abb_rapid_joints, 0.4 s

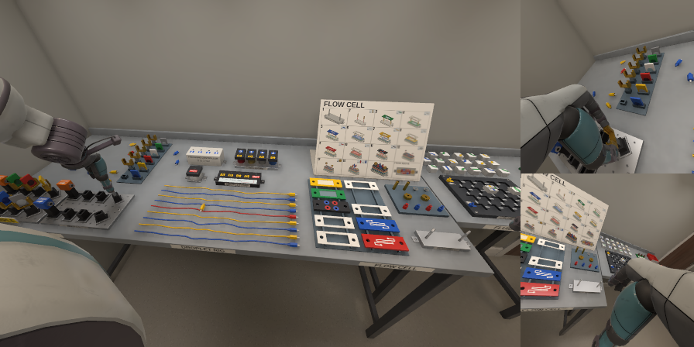R joints 77 54 -36 131 -128 100 -127, 629 -230 222, 0 0 -100, 100 0 0, 119, tips 21 -14 152, 30 130 154, 6 130 155. L joints 44 130 -68 126 47 -42 124, 303 761 96, 1 0 -100, -19 -98 0, 20, tips 22 -30 153, 22 -86 154, 9 -56 79. Torso joints 454. Base. Head 36 40. Camera 198 50 561, 62 45 -64, 59 -81 0
T_ROB_R: MoveAbsJ [76.6,54.0,-36.0,130.8,-128.1,99.8,-126.7], vmax, fine, tool0;
T_ROB_R: g_MoveTo 119.0;
T_ROB_R: Set_thumb [21.3,-13.6,151.9];
T_ROB_R: Set_index [29.9,129.6,153.6];
T_ROB_R: Set_middle [5.8,130.2,154.5];
T_ROB_L: MoveAbsJ [43.6,130.0,-67.8,125.6,47.2,-42.3,123.9], vmax, fine, tool0;
T_ROB_L: g_MoveTo 20.2;
T_ROB_L: Set_thumb [21.7,-30.3,153.0];
T_ROB_L: Set_index [22.5,-85.9,154.3];
T_ROB_L: Set_middle [9.0,-55.7,78.8];
Set_torso [454.1];
Set_base [0.0,0.0,0.0];
Set_head [36.0,40.1];

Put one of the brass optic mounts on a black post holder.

T_ROB_R: MoveAbsJ [76.5,54.1,-35.9,130.8,-128.1,99.7,-126.7], vmax, fine, tool0;
T_ROB_R: Set_thumb [21.2,-13.5,151.9];
T_ROB_L: MoveAbsJ [44.1,127.9,-68.8,125.3,44.9,-43.4,125.4], vmax, fine, tool0;
T_ROB_L: g_MoveTo 4.8;
T_ROB_L: Set_thumb [22.4,-39.4,151.2];
T_ROB_L: Set_index [23.6,-77.6,152.7];
T_ROB_L: Set_middle [9.1,-55.7,78.7];
Set_base [-0.1,0.0,0.0];
